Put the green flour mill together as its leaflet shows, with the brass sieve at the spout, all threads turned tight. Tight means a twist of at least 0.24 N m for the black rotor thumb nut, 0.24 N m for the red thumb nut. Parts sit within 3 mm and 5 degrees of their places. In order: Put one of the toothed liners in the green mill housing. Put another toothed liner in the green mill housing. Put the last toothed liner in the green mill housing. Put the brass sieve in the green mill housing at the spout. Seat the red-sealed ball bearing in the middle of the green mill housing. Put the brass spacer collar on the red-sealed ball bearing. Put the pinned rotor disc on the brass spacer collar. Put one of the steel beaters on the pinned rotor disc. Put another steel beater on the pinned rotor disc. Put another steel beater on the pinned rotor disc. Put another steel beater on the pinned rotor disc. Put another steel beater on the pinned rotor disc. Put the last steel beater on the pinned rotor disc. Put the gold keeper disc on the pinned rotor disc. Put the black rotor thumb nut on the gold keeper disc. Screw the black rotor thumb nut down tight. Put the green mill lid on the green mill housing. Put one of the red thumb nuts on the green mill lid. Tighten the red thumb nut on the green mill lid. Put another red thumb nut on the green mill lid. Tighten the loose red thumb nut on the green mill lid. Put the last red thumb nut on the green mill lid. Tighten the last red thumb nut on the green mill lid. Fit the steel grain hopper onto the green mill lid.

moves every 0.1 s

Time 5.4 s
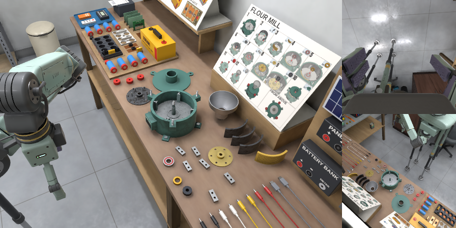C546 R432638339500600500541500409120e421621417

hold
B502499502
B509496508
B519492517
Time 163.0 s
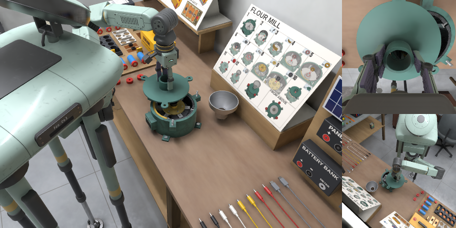C546 R493671463500600500547500412055e415629504

Re499499500
hold
R501499499
R504500494
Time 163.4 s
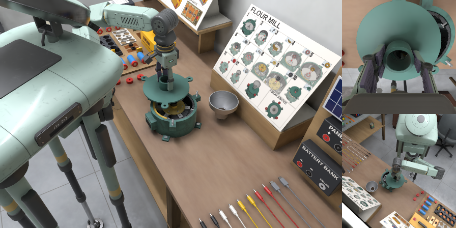C546 R493671462500600500547500412055e415629504

R507500487e517502504
R512501478e530504507
R515503472e538505507
R514502474499500500500e536506505
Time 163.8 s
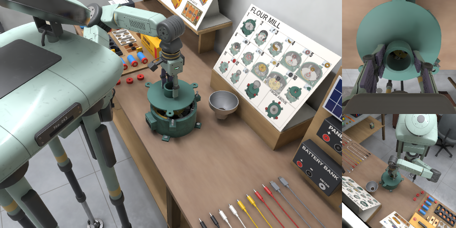C546 R499673452500600500547501412055e427630506

R510501482e524503502
R505501492e512502501
R501502498500500500500e503500500
R500504500
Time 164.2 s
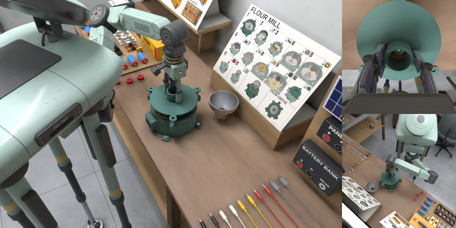C546 R501674449499600500547500412055e434631507

R500505500
R499508499
R499510500
R500511500
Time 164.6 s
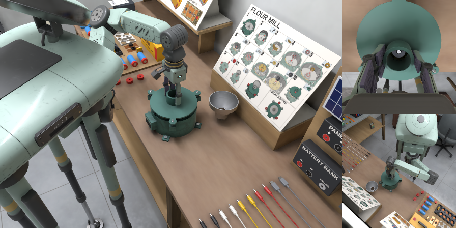C546 R501679449499600500547500412055e433632508

R500510500
hold
R500500500
hold
hold
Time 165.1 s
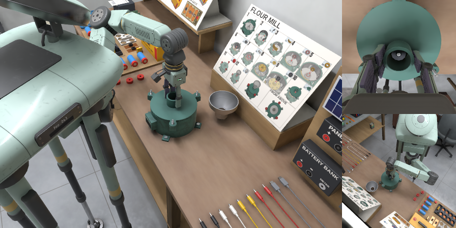C546 R501681449499600500547500412055e434633508

R500500500500500500515
hold
hold
hold
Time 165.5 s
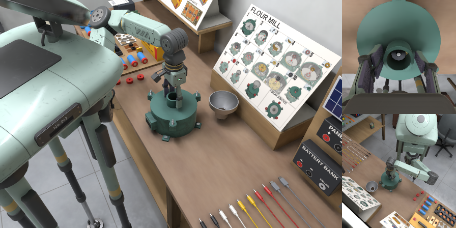C546 R501681449500600500547500412066e434633508

hold
hold
R500496500
R500489500
R499480501
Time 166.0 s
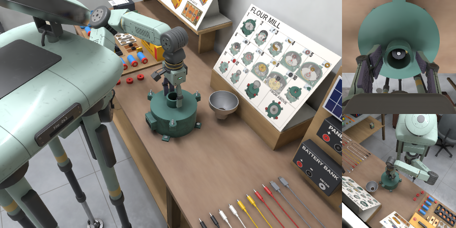C546 R501679449500600500547500412070e434633508

R498472501
R495473504500497500478
R490483509500491500500
R482492516500482500500e468494495
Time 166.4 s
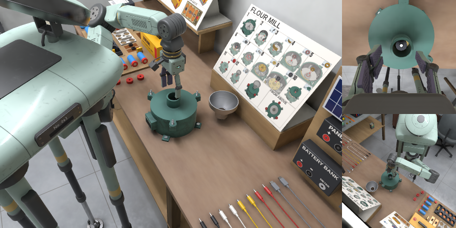C546 R498669451500600500552500415067e430630506

R473498524500472501500e452496493
R465502531500466501500e440501490
R459506537500464500500
R457512539500463500500
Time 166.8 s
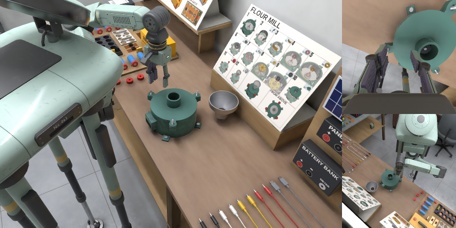C546 R484669464500600499585499447048e405631502

R457517538500462501500
R458520537501460501500e439512470
R458521537501457501500e442509464
R459521536501455501500e450507462
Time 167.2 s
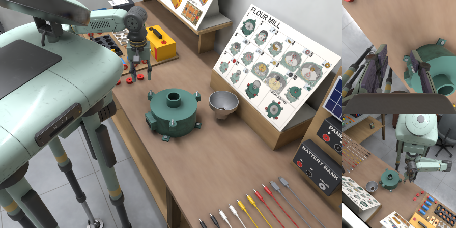C546 R466678480500600499600500505048e378637490

R461520535500455500500e458506461
R461521536500454500500e463504460
R461520535501455501500e471501463
R461520535501458501500e476501466
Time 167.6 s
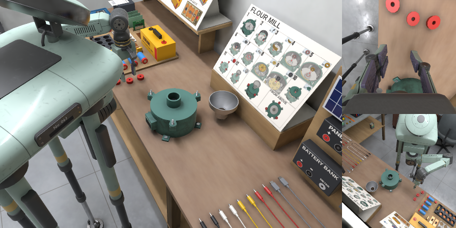C546 R449687495501600499574500567048e362640474

R462520534501463501500
R468518529501471501500
R477515521501480500500
R487514513501489500500
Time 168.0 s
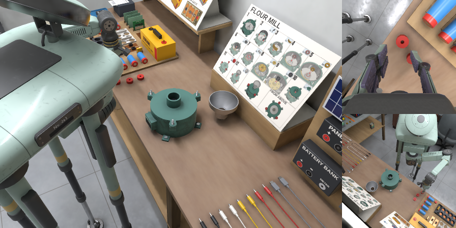C546 R435694507501600499538500592048e356642465

R495515506
R499512503
R500506501
hold
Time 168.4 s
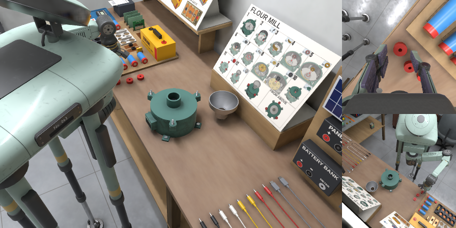C546 R434699509500600500535500594048e355644464

hold
hold
R500507501
R501515502
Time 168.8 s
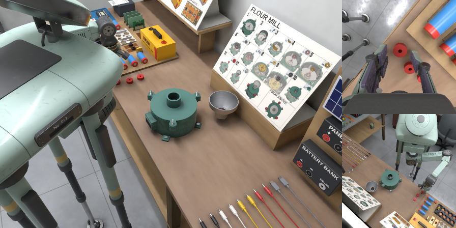C546 R434701509500600500535500594048e355644465

R501518502
R500516500500499500460
R499510500500499500460
R500504500500500500460
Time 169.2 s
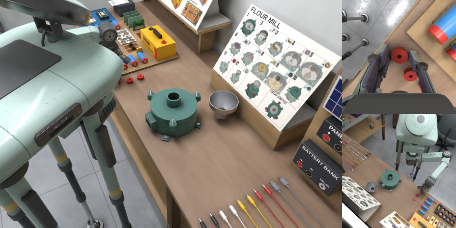C546 R434707509500600500534500594038e354647466

R500501500500500500460
R500500500500500500466
hold
R500499500
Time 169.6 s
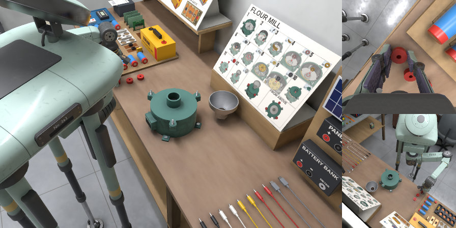C546 R434707509500600500535500594032e354647466

R500492500
R501485500
R505481498500498500500
R512480497500496500500
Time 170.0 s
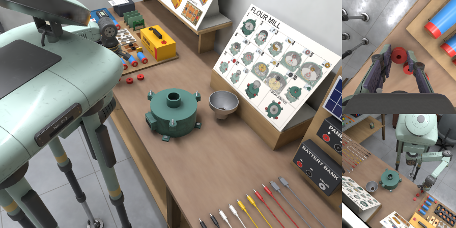C546 R435702509500600500534500594032e355645466

R524481495500489500500
R536483492500481500500e522482524
R548483489500473500500e529489536
R554483488500468500500e535494543
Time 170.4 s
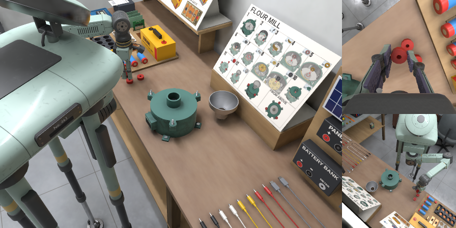C546 R452693505499600500502500600032e364638476

R556482487500464499500e541494543
R557481487500462499500e545494541
R558481487500461499500e550494538
R556482487500462499500e553495534
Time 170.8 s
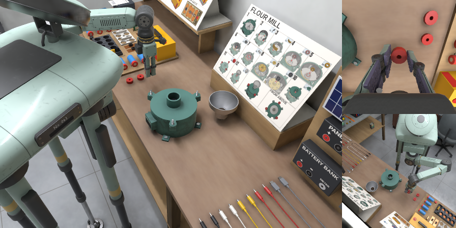C546 R477685500499600500448499586032e384634493

R557482486500464499500e556495530
R556484485500467499500e557493523
R556487482500470499500e559496519
R557489479500470499500e562500517
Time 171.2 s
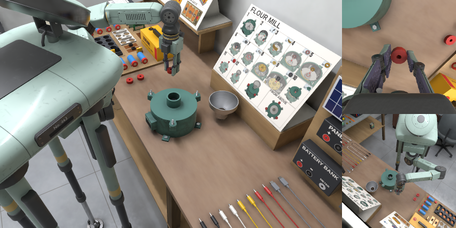C546 R501678492499600500415500552032e410632504

R555494476500468499500e560498511
R553497471500464499500e560499506
R546497465500464499500e556504503
R539494459500465499500e550499497
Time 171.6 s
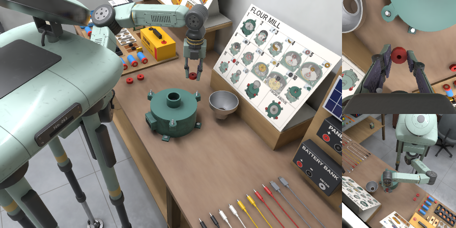C546 R523676478499600500400499503032e436632507

R522489455500466499500e537495494
R508485452500466499500e525489491
R500489461500474500500e516492493
R499496472499482500500e513500497
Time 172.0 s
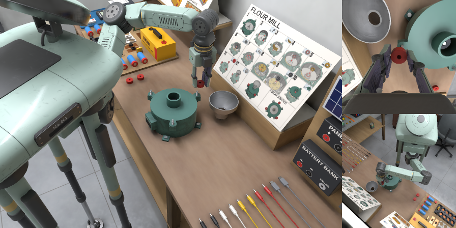C546 R526671460500600501408500461032e448628504

R499505485499491500500e508506501
R499510493
R499508498
hold
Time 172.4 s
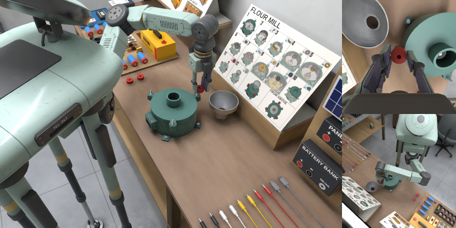C546 R526674457500600500410500457032e451630504

hold
hold
R499502504
R497504507
R496504509
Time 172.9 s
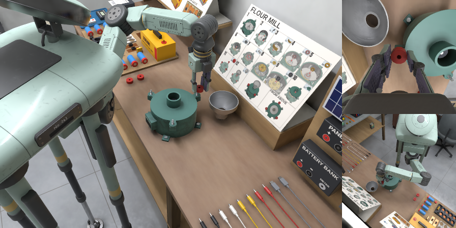C546 R525675459500600500410500457032e449631505

R496504508
R498504505
R499504502
R500505500
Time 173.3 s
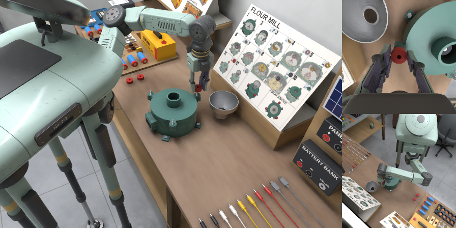C546 R524677461500600500410500457032e447632506

R500506500
R500507500
R500508500
R500508500
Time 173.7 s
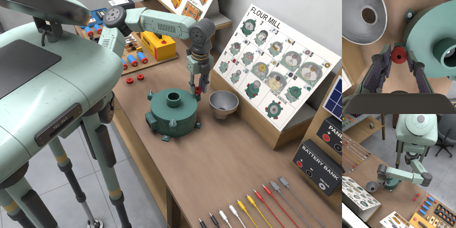C546 R524680461500600500410500457032e447633506

R500507500500504500500
R500504500500525500500
R500502499500547500500e510525508
R500502499500558500500
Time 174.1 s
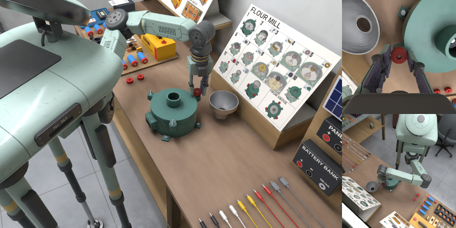C546 R524681461500600500400500490032e449638508

R500502499500561500500e507513503
R500502500500560500500e500500500
R500502500500561500500e499502501
R500502500500561500500e500500500
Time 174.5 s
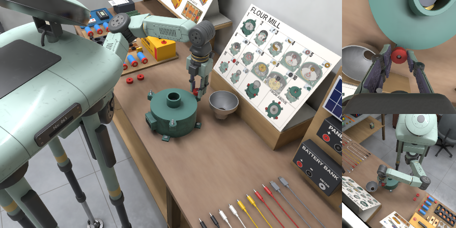C546 R524681461500600500430500571032e451642509

R500502499500562500500e502502500
R500502499500562500500e500500500
R500502500500561500500e501502500
R500502500500561500500e500501500
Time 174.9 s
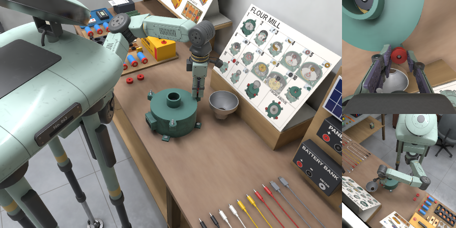C546 R524681461500600500513500599032e450642509

R500502500500560500500e501499499
R500502500500562500500e501503501
R500502500501561500500e500500500
R500502500501562500500e501502500
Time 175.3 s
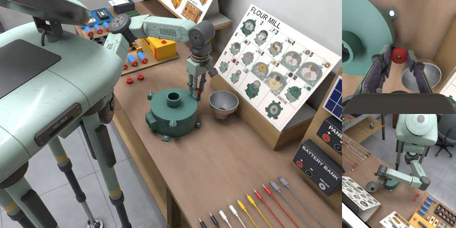C546 R524681462500600500586500552032e451642509

R500502500500560500500e499500500
R500502500500560500500e499499500
R500502500500562500500e498500501
R500502500500562500500e498498500
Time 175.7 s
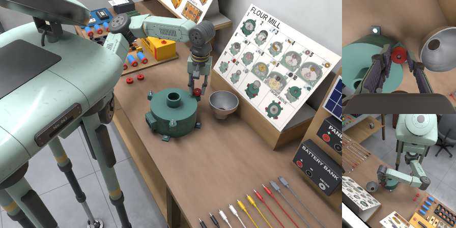C546 R524681462500600500594500465032e451642509

R500502500500560500500e499500500
R500502500500561500500e500501500
R500502500500561500500e500500500
R500502500500562500500e501503501
